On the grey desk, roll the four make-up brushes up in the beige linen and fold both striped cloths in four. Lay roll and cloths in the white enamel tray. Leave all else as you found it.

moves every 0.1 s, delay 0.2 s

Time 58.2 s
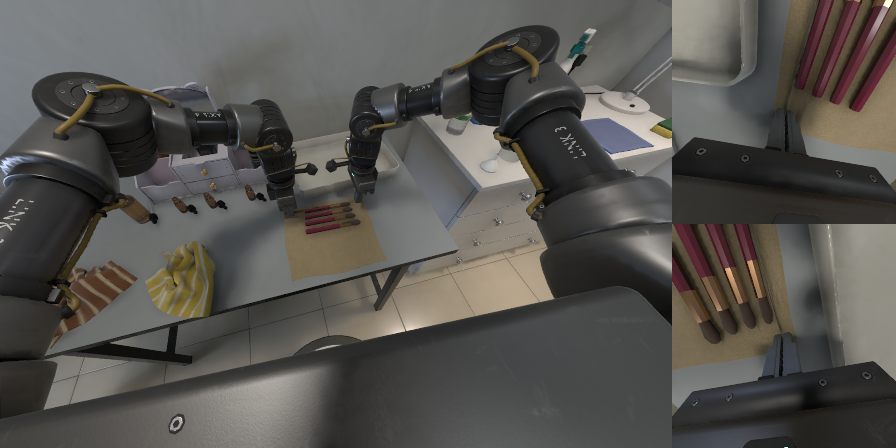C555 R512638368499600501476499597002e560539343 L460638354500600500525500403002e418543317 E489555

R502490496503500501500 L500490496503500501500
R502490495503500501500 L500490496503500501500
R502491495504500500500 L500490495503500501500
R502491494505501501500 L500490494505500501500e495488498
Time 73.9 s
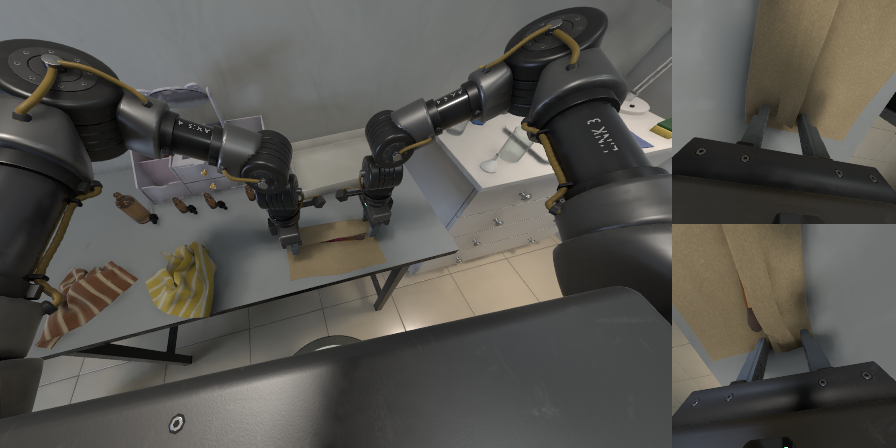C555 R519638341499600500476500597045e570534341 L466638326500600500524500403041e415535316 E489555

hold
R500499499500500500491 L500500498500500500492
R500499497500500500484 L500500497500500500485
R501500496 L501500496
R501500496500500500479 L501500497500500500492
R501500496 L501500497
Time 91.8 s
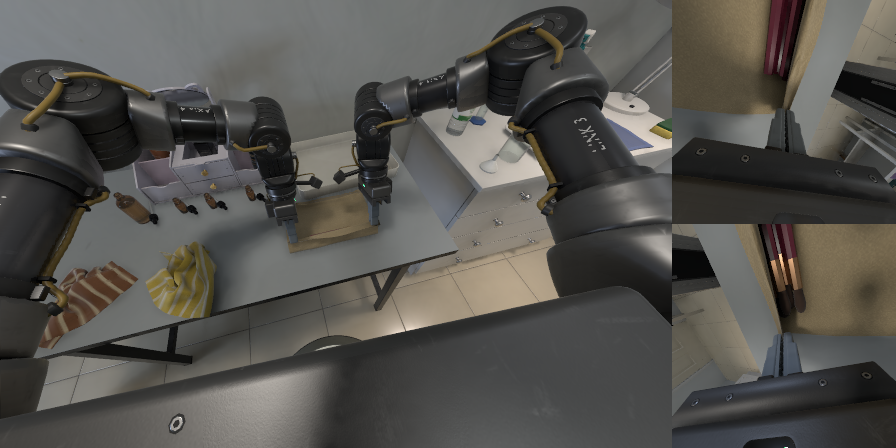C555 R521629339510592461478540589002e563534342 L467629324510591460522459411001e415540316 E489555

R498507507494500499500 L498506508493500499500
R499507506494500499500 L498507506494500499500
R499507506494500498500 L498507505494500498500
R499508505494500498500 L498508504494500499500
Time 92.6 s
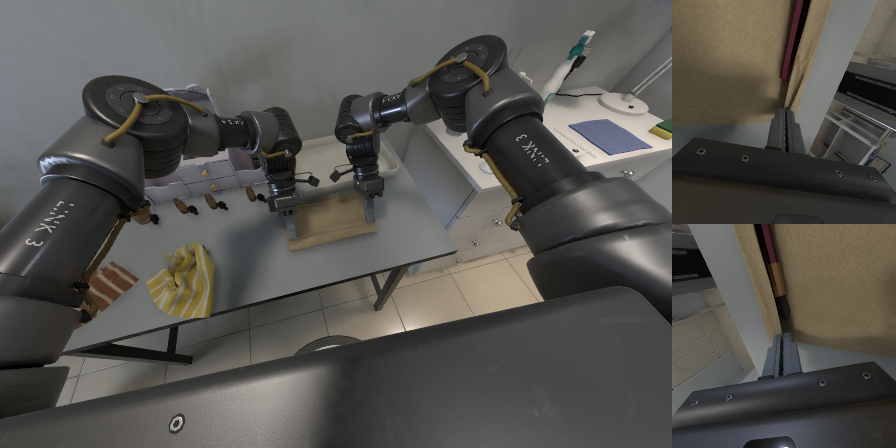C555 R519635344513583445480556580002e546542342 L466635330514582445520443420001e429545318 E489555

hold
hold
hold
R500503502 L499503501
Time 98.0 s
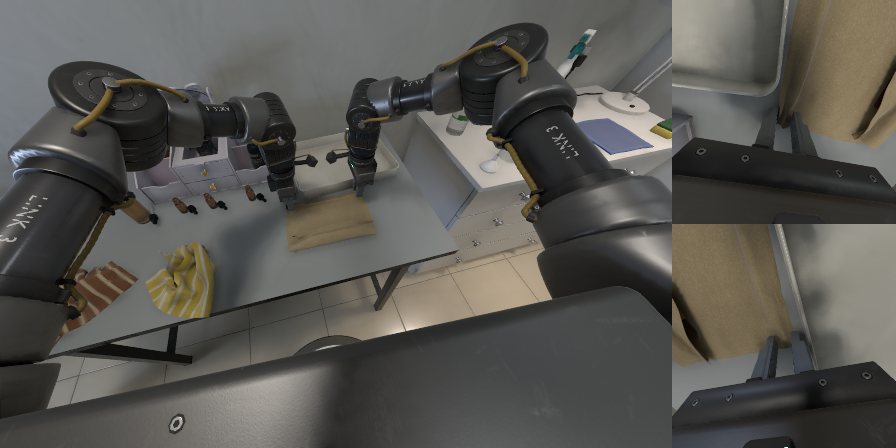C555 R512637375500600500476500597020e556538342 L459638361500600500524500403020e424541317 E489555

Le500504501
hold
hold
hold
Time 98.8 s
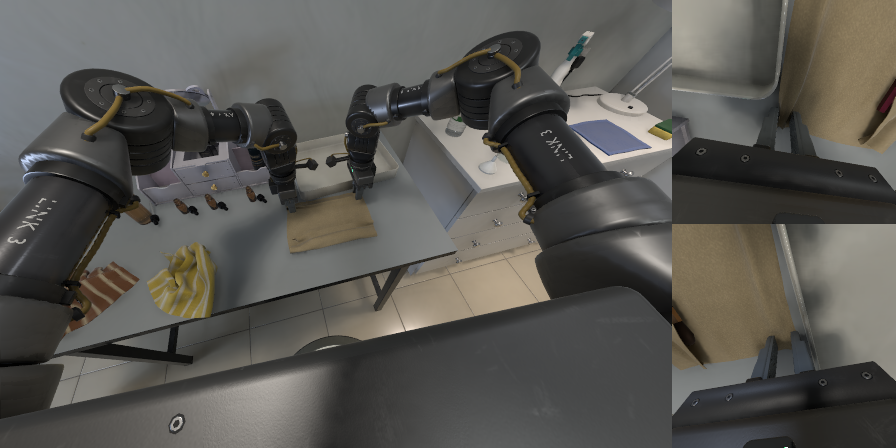C555 R512640375500600501476499597020e556541343 L460640361501600500524500403011e425543318 E489555

R501502497 L501502497
R501502497500500500495 L501502497
R501502497 L501502496
R501502498 L500502497
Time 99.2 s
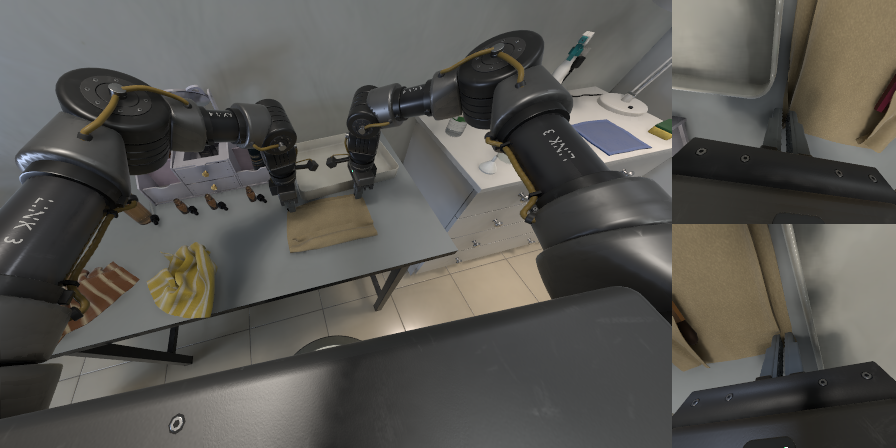C555 R512640374500600501476499597002e557540343 L460640360500600500524500403008e424543318 E489555

L500502498
R501502499499500500500
hold
hold
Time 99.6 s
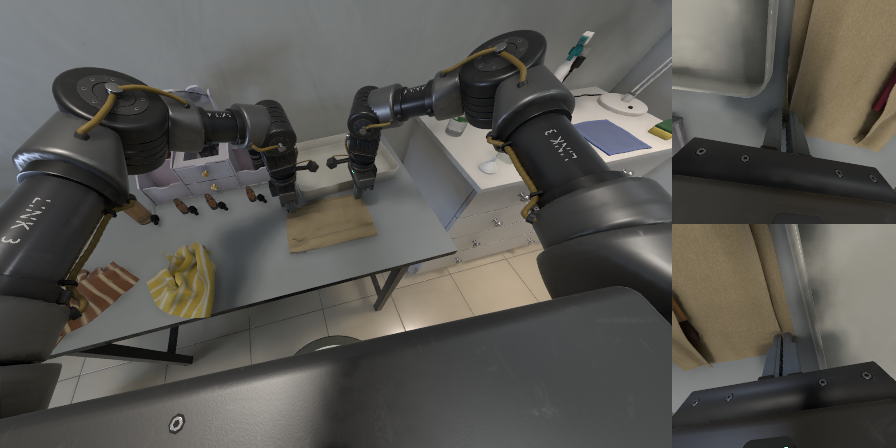C555 R512640373500600501476499597002e558540343 L460640359501600500524500403008e423543318 E489555

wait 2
R501496498 L500496498
R502490497 L500490497
R502484496 L500484496
R502481494 L501482494500500500495
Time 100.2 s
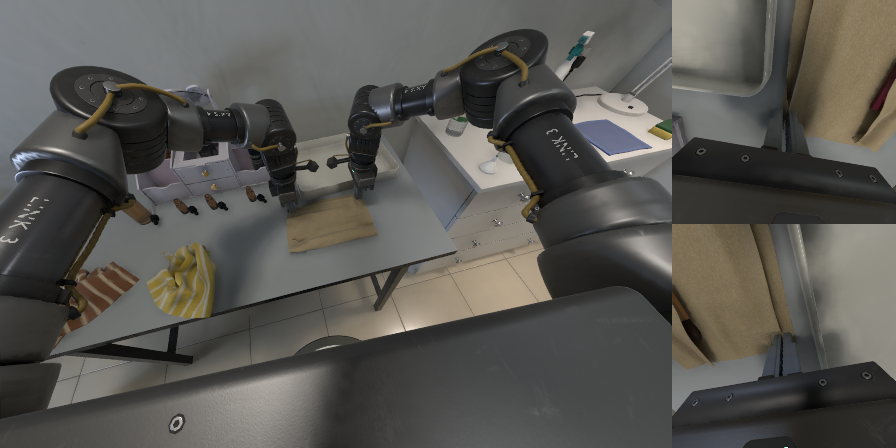C555 R513639372500600500476500597001e558540342 L460639358501600500524500403005e423542317 E489555

R502478491501500500500 L502478492501500501500
R502476490503500501500 L502476490503500501500
R503475488504500501500 L502475488504500501500
R504476487503500501500 L503476487504500501500
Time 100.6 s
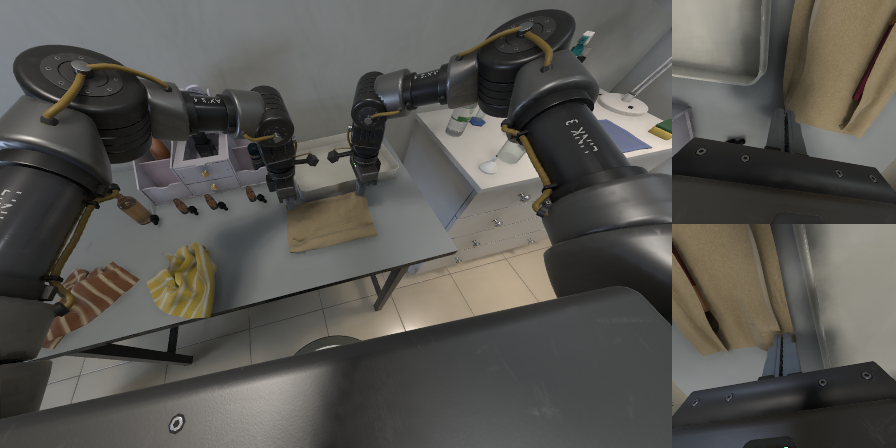C555 R513631370499600501476499597001e561535342 L461631356500600501524501403002e421537316 E489555

R503478486503500501500 L504478486503500501500
R503481486503500501500e510484495 L503481486503500501500
R503483486503500500500e510484495 L503484486e495483495
R504485485503500500500e510486495 L503485485503500500500
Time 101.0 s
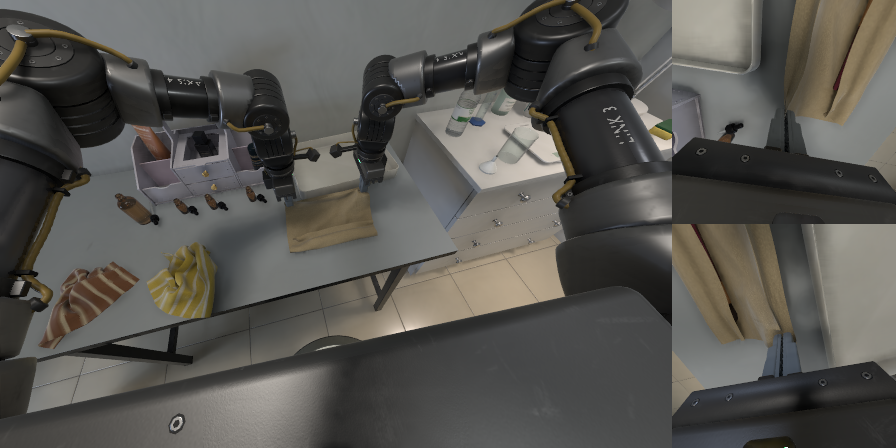C555 R515622364498600507476493597001e568528340 L462622351499600506524507403002e417529315 E489555

R504487484503500501500 L504487484503500501500
R505489483503500501500 L504489483503500501500
R505491483503500501500 L505490483503500501500
R504492482503500501500 L504491482504500501500
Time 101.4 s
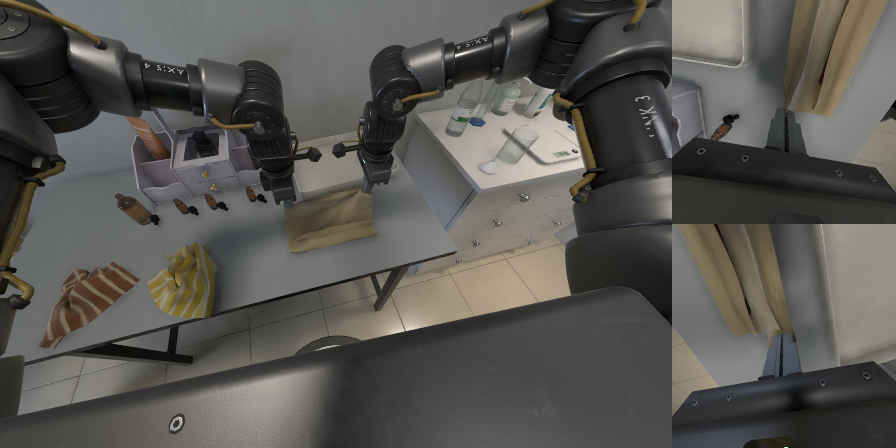C555 R516616358497599511476488596001e572523338 L464616344498599511524511404002e415523313 E489555

R504492481504500501500 L504493481504500501500
R505493479504500501500 L505493480504500501500
R505495479504500501500 L505495479503500501500
R505497480504500501500 L505497479503500501500
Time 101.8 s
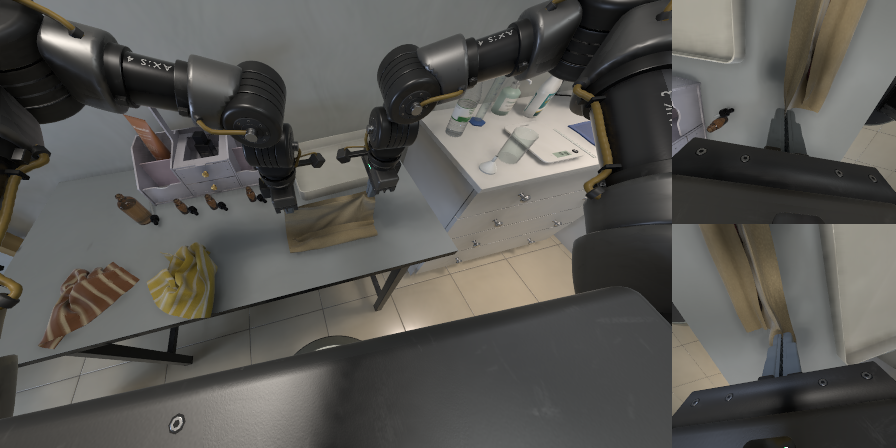C555 R518613351495599517476483596001e576520336 L465613337496599516524516404002e414520312 E489555

R505499480503500501500 L505499480504500501500
R505501480503500501500e498494498 L505501480504500501500e511493498
R505504480504500500500e495496499 L505503481504500501500e516489498
R504505481504500500500e493499501 L505505481504500501500e520487497
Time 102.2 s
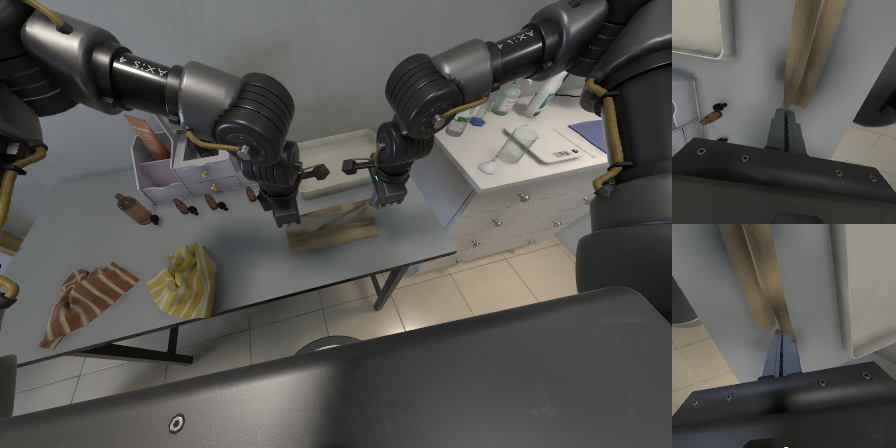C555 R520612342494597522477478595001e578518335 L467612329495598521524522405002e416517311 E489555

R504508481504500501500e492502503 L505508481504500501500e520492499
R504509482503500501500 L504509482503500501500
R503507488 L503506488
R501502495 L500502495501500500500
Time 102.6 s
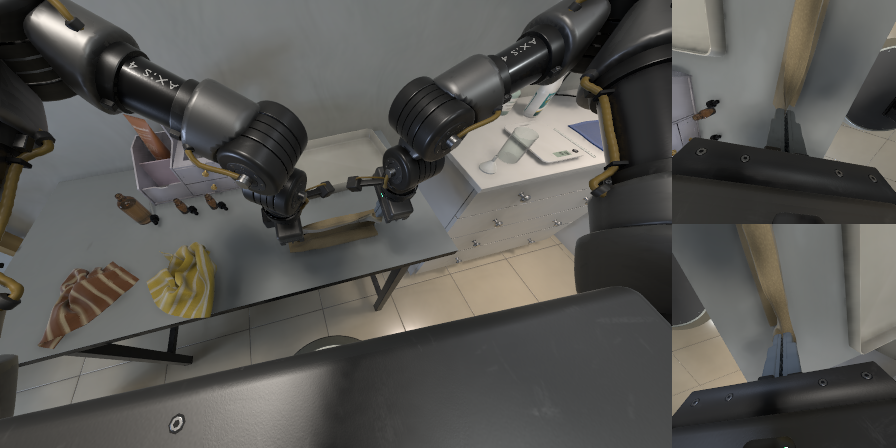C555 R522614335493596527477472593001e576517336 L469614321494596527523528407002e423513310 E489555

R500500499500500500500
L500500500
hold
hold
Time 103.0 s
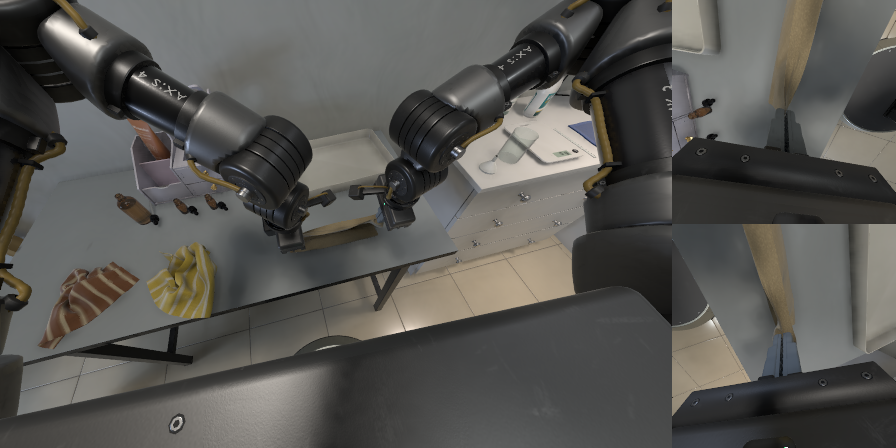C555 R523615333493596528477471593001e574517336 L470615319494596528523529407002e426514311 E489555

hold
R502504491497500499500 L502505491496500499500
R504509482493500498500 L504509482493500499500
R505513478491500498500 L505513477491500498500
R505514479490500498500 L505514479490500498500
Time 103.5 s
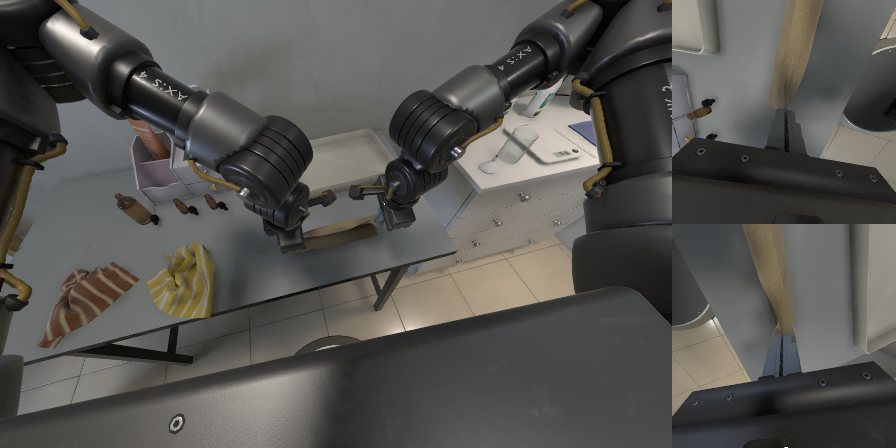C555 R523616332493596527477472593001e574518336 L470615318494596527524527407002e426514311 E489555

R505516481491500498500 L505516481491500498500
R504518484492500498500 L504518484492500498500
R503520486493500498500 L503520486493500498500
R503520489493500498500 L502519489493500498500
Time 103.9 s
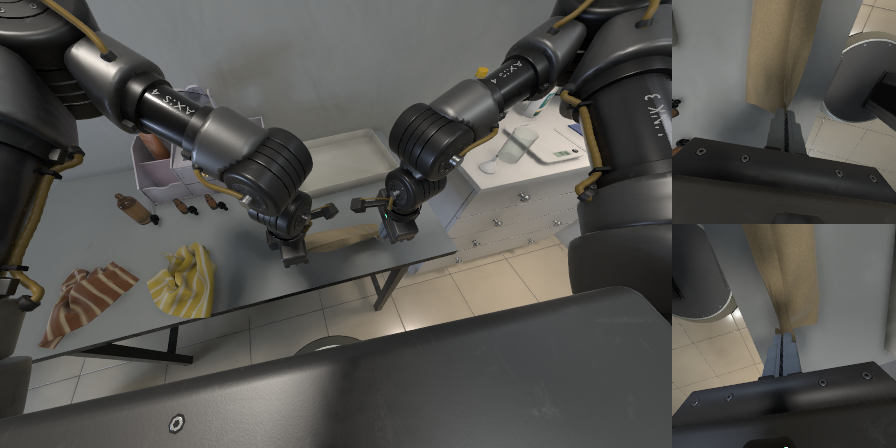C555 R525621323496599514476485596001e574522338 L472621309496599514524514404002e425520313 E489555

R502518493495500499500 L502518493495500498500
R501516497497500500500 L501516496497500499500
R500515499 L500515498e501512503
R500515499499500499500 L500515499499500500500e504511502
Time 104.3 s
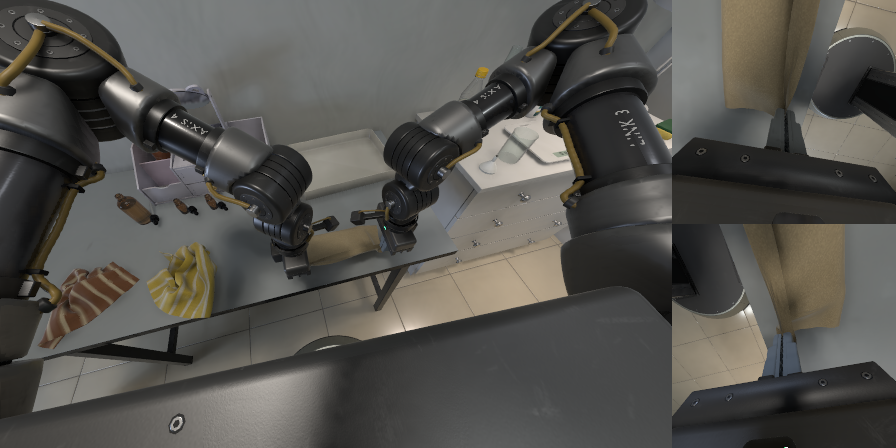C555 R526629319499600505476495597001e574530340 L473629305499600505524505403002e424528315 E489555

R500517500 L500517501
R499518502 L499518502
R499513503 L499513502
L500505501
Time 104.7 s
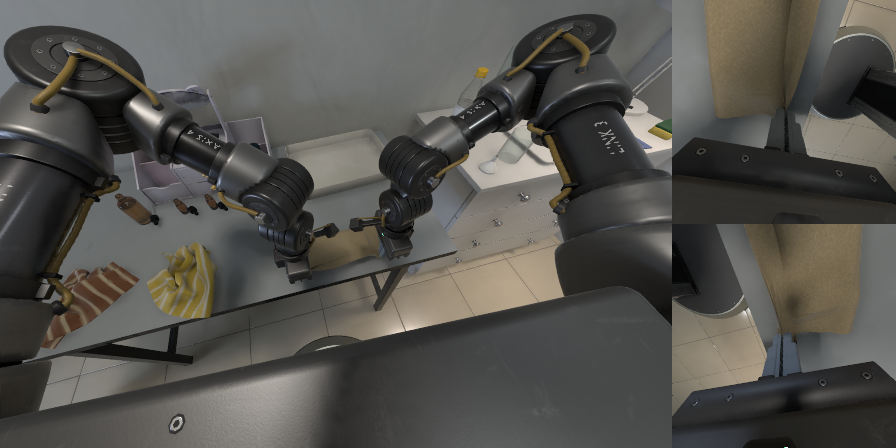C555 R526636318499600504476496597001e573536341 L473636304499600503524503403002e425534316 E489555

R500500500
hold
hold
hold
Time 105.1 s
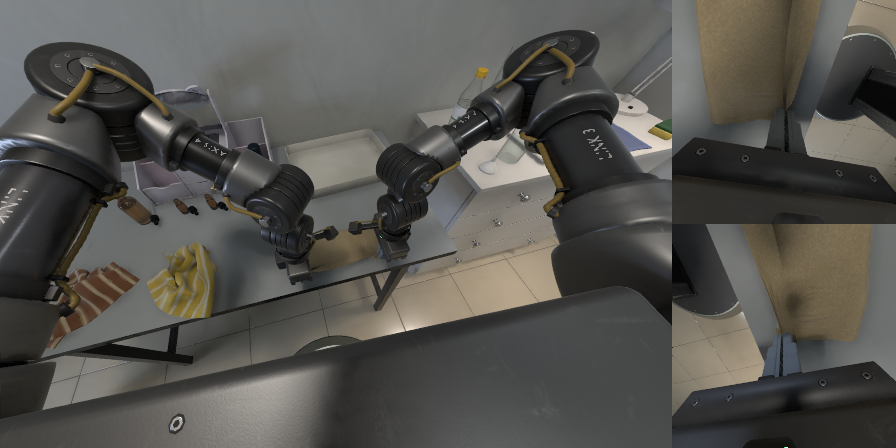C555 R526639319499600504476496597001e573540342 L473638305499600503524503403002e424536317 E489555

hold
R500499501
hold
hold
hold
